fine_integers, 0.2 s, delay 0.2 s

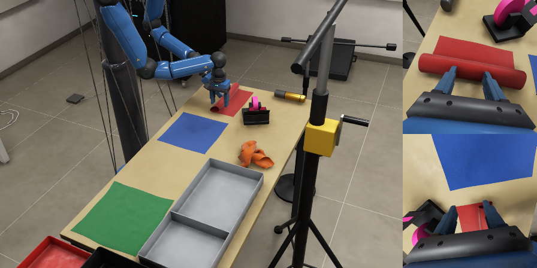R 445 9 90, 0 0 -100, -100 0 0, 60. L 381 178 39, 71 0 -70, 0 -100 0, 61. Base. Camera 1190 -1476 1165, -40 69 -60, 89 46 -6
44490,940,8966,22206,-22221,-57,5975,38118,17798,3869,28983,1,12104,6069,0,0,0

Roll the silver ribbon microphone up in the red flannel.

44517,929,8974,22204,-22219,-62,5975,39442,17844,4494,28986,4,12113,5969,2,0,0
